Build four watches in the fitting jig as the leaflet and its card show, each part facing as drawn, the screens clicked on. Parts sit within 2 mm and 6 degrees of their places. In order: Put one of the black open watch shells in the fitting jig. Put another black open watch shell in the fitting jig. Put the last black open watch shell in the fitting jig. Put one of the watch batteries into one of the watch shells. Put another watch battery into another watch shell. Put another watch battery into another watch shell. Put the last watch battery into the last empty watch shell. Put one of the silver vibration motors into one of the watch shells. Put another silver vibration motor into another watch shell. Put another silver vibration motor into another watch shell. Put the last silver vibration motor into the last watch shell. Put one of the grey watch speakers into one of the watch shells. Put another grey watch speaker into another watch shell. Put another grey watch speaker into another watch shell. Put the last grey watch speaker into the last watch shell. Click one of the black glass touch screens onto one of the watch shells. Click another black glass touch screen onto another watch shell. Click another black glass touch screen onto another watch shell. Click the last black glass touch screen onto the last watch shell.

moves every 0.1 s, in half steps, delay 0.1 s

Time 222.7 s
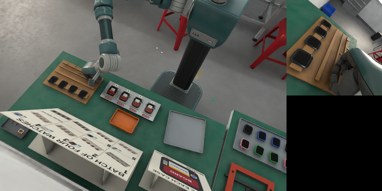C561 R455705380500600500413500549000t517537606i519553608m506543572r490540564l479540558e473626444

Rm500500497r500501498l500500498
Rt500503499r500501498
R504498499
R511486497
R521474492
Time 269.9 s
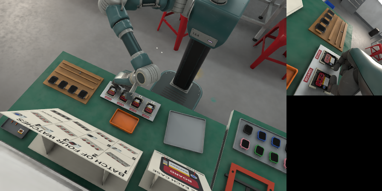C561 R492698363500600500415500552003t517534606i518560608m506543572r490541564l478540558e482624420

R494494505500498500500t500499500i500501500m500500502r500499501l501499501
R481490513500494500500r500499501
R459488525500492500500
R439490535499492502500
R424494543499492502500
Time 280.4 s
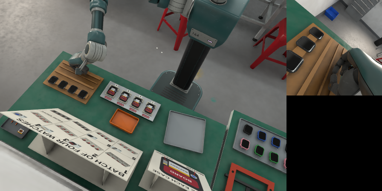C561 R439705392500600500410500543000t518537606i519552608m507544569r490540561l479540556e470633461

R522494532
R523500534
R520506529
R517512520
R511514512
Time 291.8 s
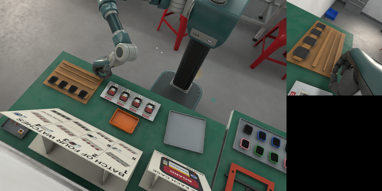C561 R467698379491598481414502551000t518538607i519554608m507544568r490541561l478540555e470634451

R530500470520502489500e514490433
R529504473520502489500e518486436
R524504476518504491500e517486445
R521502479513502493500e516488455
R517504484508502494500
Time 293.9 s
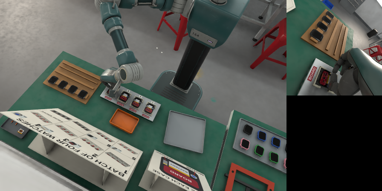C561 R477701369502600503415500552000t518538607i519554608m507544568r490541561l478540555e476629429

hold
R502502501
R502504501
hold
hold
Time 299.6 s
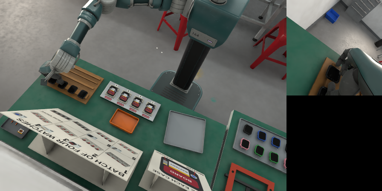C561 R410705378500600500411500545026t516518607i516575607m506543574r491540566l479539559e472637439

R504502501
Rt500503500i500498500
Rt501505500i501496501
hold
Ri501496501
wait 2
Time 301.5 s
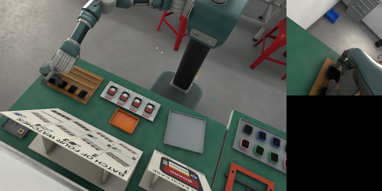C561 R410705378500600500411500545019t517523606i517570607m506544565r490541559l478541553e472637439

R513486498r500501499
R530472492
R555466484
R578474478
R594486473
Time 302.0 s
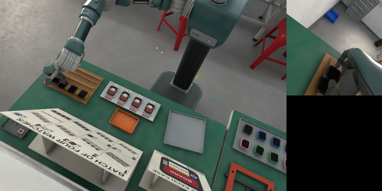C561 R418700376500600500411500545019t517523606i517570607m506544565r490542558l479541553e472634440

R602492469
R606496468e507486477
R608498469e508488473
R608500469e510492468
R606500468e512496462
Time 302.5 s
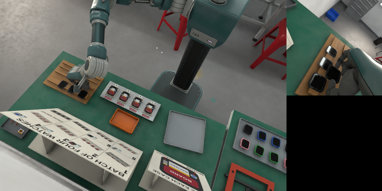C561 R445699368499600500411499545019t517523606i517570607m506544565r490542558l479541553e473630437

R606498468e515494459
R606500468501498498500
R606500468
R606500468
R601498471
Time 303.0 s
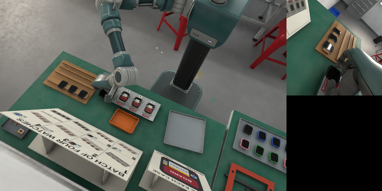C561 R474699359500600500410500544019t517523606i517570607m506544565r490542558l479541553e478628426

R596498473
R590500473e534490446
R584500474e540478445
R578498478e538482451
R571498480
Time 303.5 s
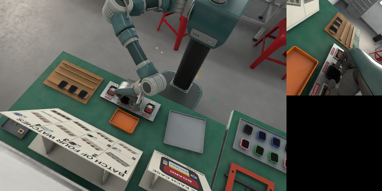C561 R498700352499600500410500544019t517523606i517570607m506544565r490542558l479541553e487626411

R565498480e533496462
R560500483e539484462
R555500486e535484469
R550502486e530496472
R543504488
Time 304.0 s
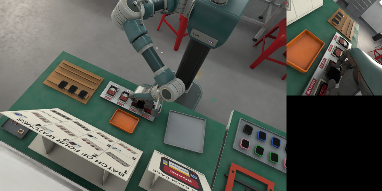C561 R514700347499600500410500544019t517523606i517570607m506544565r490542558l479541553e496622401

R536504490
R530504492
R525504493501498498500
R520504496
R513502498500500500500
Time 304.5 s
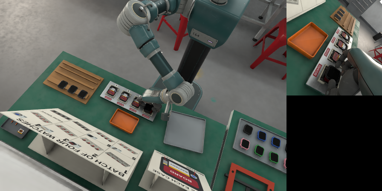C561 R522701345500600500410500544019t517523606i517570607m506544565r490542558l479541553e502623396

R508500500
R504500501
R502500501
Rt499503499i501495499
hold
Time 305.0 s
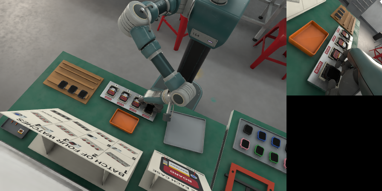C561 R523701345500600500410500544019t517523606i517570607m506544565r490542558l479541553e503624395

hold
R502500501
R502500501502498501500
hold
R502500501
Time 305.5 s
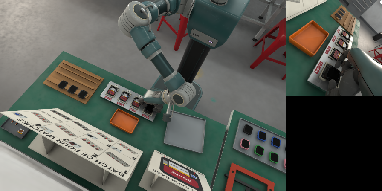C561 R523701344500600501410500543019t516523607i517570608m506544565r490542558l479541553e503624395

hold
hold
hold
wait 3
R502500501
R502502501
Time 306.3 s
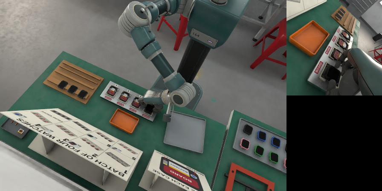C561 R523702344500600501410500543019t516523607i517570608m506544565r490542558l479541553e503624395

R502504501
hold
R502504501
R502506501
hold
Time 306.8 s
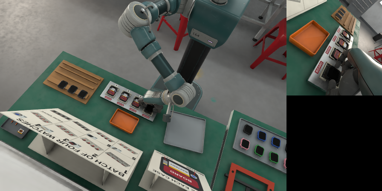C561 R523702344500600501410500543019t516523607i517570608m506544565r490542558l479541553e503624395

R502508501
R502500501
hold
hold
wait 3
Rt500502499i500497499
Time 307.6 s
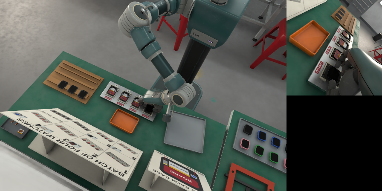C561 R523702344500600501410500543019t516523607i517569608m506544565r490542558l479541553e503624395

Rt499500500i500499500
Rt500499500i500501500
Rt500498500i500502500
Rt500497500i500503500
Rt500497500i499505500m500499503r500500502l500499502
Rm500499505l500499504
Rm500500506l500499504
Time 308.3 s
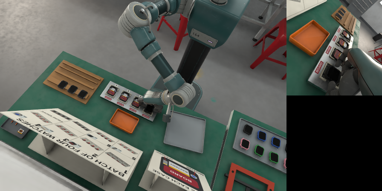C561 R523702344500600501410500543024t516520607i517574608m506543566r490542559l478541554e503624395

R502496501m500500505r500500502l501499504
R502492501m500500504
R503486503r500500502l500499502
R506476508m500500502r500500502l500500502
R506478508
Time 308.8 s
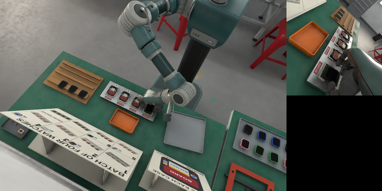C561 R523700345500600501410500543025t516519607i516575608m506543573r490542562l478539559e503624395

R505488506r500500502
hold
Rr500500502
Rr500499501
R493498502t500499500i500501500r500499501
R477494507r500499501
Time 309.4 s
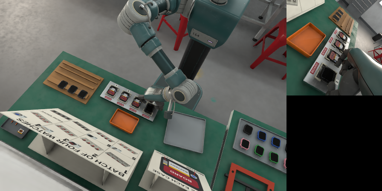C561 R523698346500600501410500543025t516519607i516575608m506543574r490541565l479539560e502622396

R453494515
R430496522
R412498527
R403498530
R398498531500502500500
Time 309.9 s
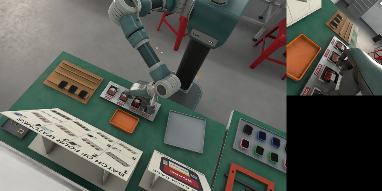C561 R505697351501600501410500543027t516518607i516576608m506543574r490540566l479539560e493621405

R398498531
R398498531
R398500531499500502500e468500555
R399500529e473500552
R399498529
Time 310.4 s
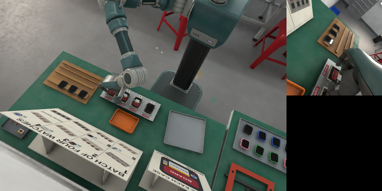C561 R477697359501600501410501544027t516518607i516576608m506543574r490540566l479539560e482621421

R398498531499502502500
R398498531
R398498531
R400500532
R404502531e484530533
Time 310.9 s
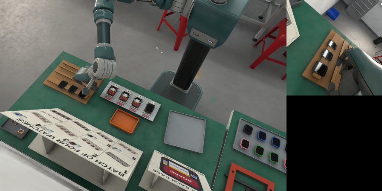C561 R449697367501600501410501544027t516518607i516576608m506543574r490540566l479539560e476623434

R414504528
R428508524
R442512518
R458516514499502502500
R472514510
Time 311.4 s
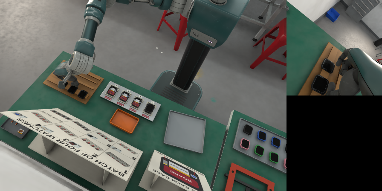C561 R428700373501600501410500544027t516518607i516576608m506543574r490540566l479539560e473629439

R484508505
R495504503
hold
R504498501
hold
R500502500
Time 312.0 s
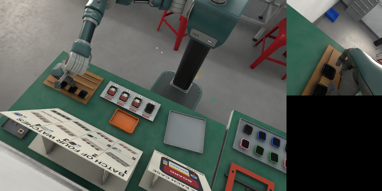C561 R425702374500600501411500545027t516518607i516576608m506543574r490540566l479539560e473631439

R493508496
R492514493
R494514494
R499510497
R500506500
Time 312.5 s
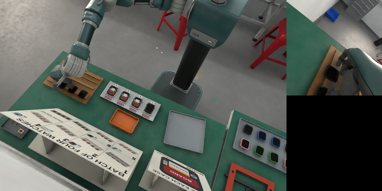C561 R422704373500600501411500545027t516518607i516576608m506543574r490540566l479539560e473633437

R502504501
hold
hold
Rt501503500i500498501
Rt501505500i500495501
hold
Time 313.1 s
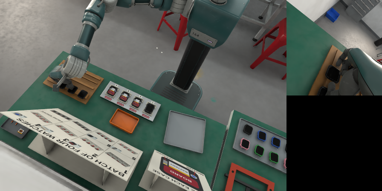C561 R422705373500600500411500545026t516519607i516575607m506543574r490540566l479539560e473633436

Ri500495501
hold
Rt500501500i500498500
Rt499498500i500498500
Rt500501499i501496499m500500498r500500498l500500498
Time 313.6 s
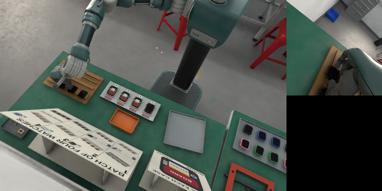C561 R422705373500600500411500545019t517523607i517570608m506543574r490540566l479539560e473633436

Rm500500497r500500497
Rt501504499i501496499m500500497l501500497
Rm500500497r500500497
Rt500503499i500495499m500500497r500500497l501501498
Rm500500497r500500497l500500498
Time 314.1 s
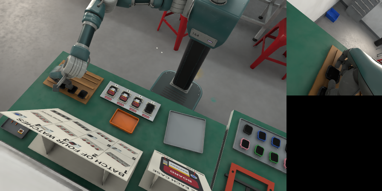C561 R422705373500600500411500545019t517523607i517569607m506543571r490540563l479539557e473633436

R504500501m500500497r500500497l500500498
R513488500
R526474496m500500497r500501498l500501498
R552468489
R577476482
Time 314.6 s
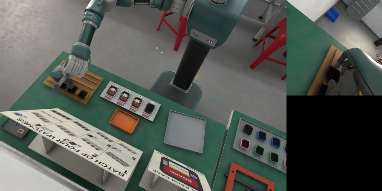C561 R424703372500600500411500545019t517523607i517569608m507543566r491540559l479540554e473632437

R591484478m500501499r499501499l500501499
R598492476
R602498475e510488476
R602500475e511488470
R602498475e513492464
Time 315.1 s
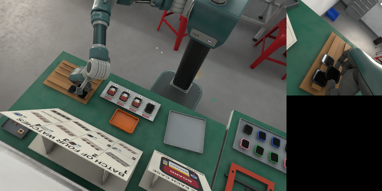C561 R448700366500600500411500545019t517523607i517569608m506544564r490542557l478541552e475628434

R601498477500502500500e515492465
R597500478
R591500478
R586500481501500498500m500500501
R581498481
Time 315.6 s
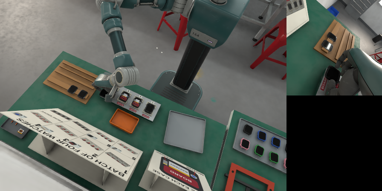C561 R474700360499600500411499546019t517523607i517569608m506544564r490542557l478541552e479625424

R574498483r500500501
R568498483
R563500486
R559502487
R552502489
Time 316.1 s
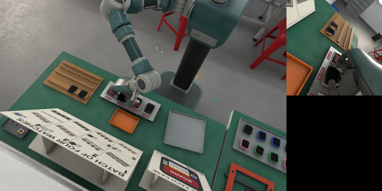C561 R493700356500600500411500546019t517523607i517569608m506544565r490542558l478541552e485625414

R547500490
R540502492e518498476
R536504492e519490479
R530504492e521486479
R525502495e517488484
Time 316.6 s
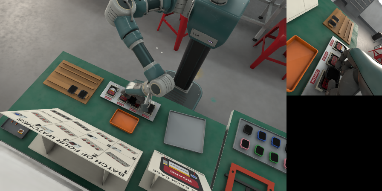C561 R505701353500600500411500546019t517523607i517569608m506544565r490542558l478541552e490625408

R518502497e512494489
R513502498
hold
R504500501500502500500
R502498501
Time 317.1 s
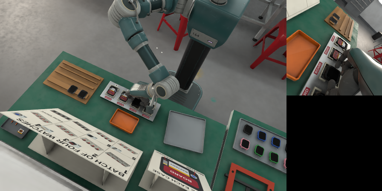C561 R508701352500600500411500546019t517523607i517569608m506544565r490542558l478541552e493623405

hold
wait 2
R502500501
R502502501t499502499i501496499m500500501l501499501
R504504501
R504504501
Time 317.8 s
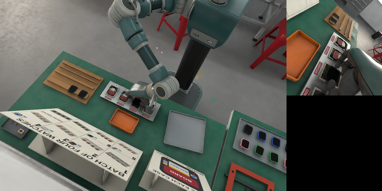C561 R508702352500600500411500547019t517523607i517569608m506544565r490542558l478541553e493623405

R502504501
R502504501
R502506501
hold
R502508501
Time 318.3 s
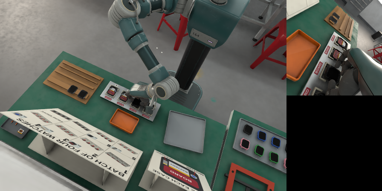C561 R508702352500600500412500547019t517523607i517569608m506544566r490542559l479541553e493624404

R502510501i500495499
R502498501t500503499m500500499
Rr500501499l500501499
Ri501495498
hold
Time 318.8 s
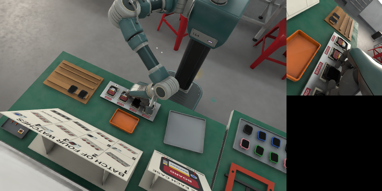C561 R508702352500600500411500547019t516523607i517569608m506544565r490542558l479541553e493624404

R504500501
hold
Rt500502499i500497499
Rt500501500i500499500
Rt500499500i500501500
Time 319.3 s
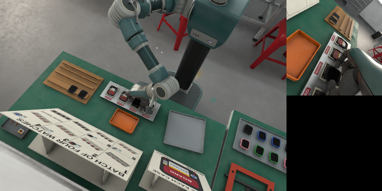C561 R508702352500600500412500547019t516523607i517569608m506544565r490542558l478542552e493624404

Rt500498500i500502500
Rt500497500i500503500
Rt500497500i500503500
Ri500504500m500499503r500500502l500499502
Rm500499506l500498504
